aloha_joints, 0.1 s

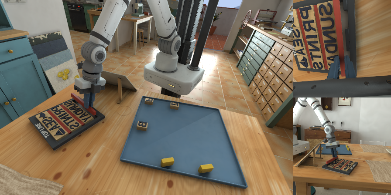R joints 6 33 110 -3 22 89, 616 -65 61, 25 -5 -97, -97 4 -26, 11. Torso joints 422. Base. Camera 865 386 460, -68 -43 -59, -58 81 8
[0.107, 0.582, 1.916, -0.058, 0.384, 1.560, 0.10, 0.422, 0.000, 0.000, 0.000]

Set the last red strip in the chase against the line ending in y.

[0.106, 0.592, 1.916, -0.060, 0.374, 1.563, 0.06, 0.422, 0.000, 0.000, 0.000]
